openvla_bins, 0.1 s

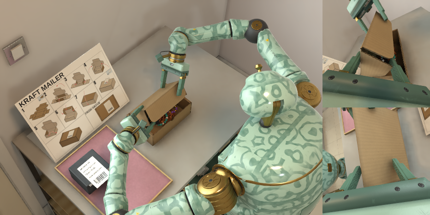R 39 -76 1670, -17 92 36, -71 -37 60, 81. L -58 34 1613, 41 -50 76, 56 80 22, 69. Base. Camera 1463, 0 -59 -81

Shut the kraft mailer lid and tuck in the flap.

128 128 128 128 128 128 186 128 128 128 128 128 128 130 128 128 128
